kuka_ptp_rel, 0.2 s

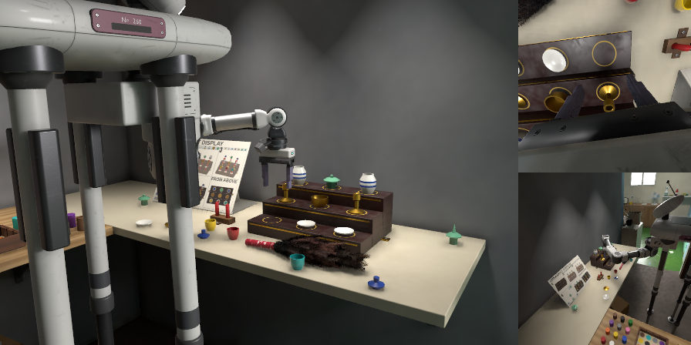R joints -58 94 83 109 85 95 120, 714 29 164, 1 0 -100, -15 99 0, 75. Torso joints 642. Base. Camera -444 -776 485, 78 59 -20, 60 -80 -2

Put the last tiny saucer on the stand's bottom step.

PTP_REL {A1 -7.17, A2 -0.96, A3 0.44, A4 3.11, A5 0.30, A6 -0.17, A7 1.54}
